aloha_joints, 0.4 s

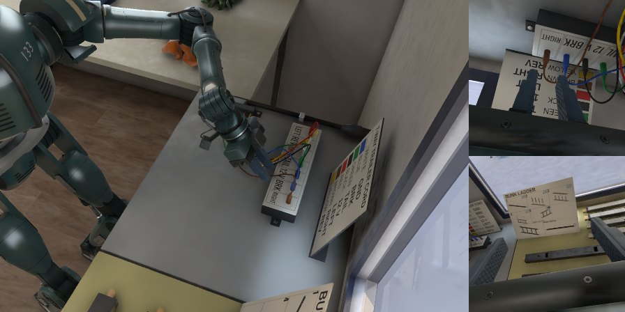R joints 8 65 58 116 -86 90 3, 370 -453 433, 89 30 -34, 28 -95 -9, 110. L joints 79 43 -81 97 -131 76 -114, 606 221 140, 60 10 -80, -16 99 0, 25. Torso joints 342. Base. Camera 806 -364 919, -28 58 -77, 87 48 4
[1.384, 0.758, -1.417, 1.696, -2.290, 1.320, -1.992, 0.23, 0.145, 1.128, 1.019, 2.027, -1.497, 1.564, 0.060, 1.00, 0.342, 0.000, 0.000, 0.000]

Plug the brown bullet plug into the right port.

[1.448, 0.832, -1.374, 1.912, -2.218, 1.473, -1.920, 0.23, 0.145, 1.128, 1.019, 2.028, -1.497, 1.564, 0.060, 1.00, 0.342, 0.000, 0.000, 0.000]
